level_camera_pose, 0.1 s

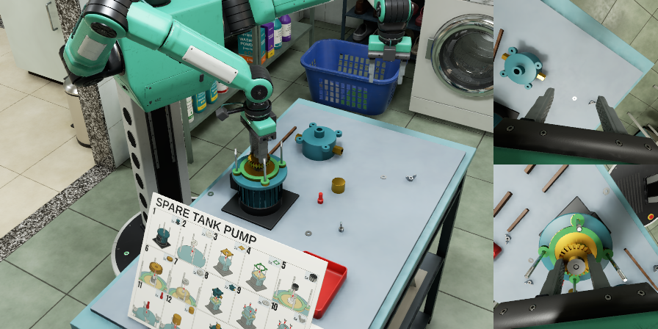R -6 935 1245, -1 100 1, -43 -1 90, 37. L 358 863 1482, 0 100 0, 98 0 -18, 68. Base. Camera 1123, -2 61 79, 100 4 0
R499734561499600501457499590037 L589716620500600500598500482068 B500500500

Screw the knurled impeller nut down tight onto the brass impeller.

R498734562499600501446499584037
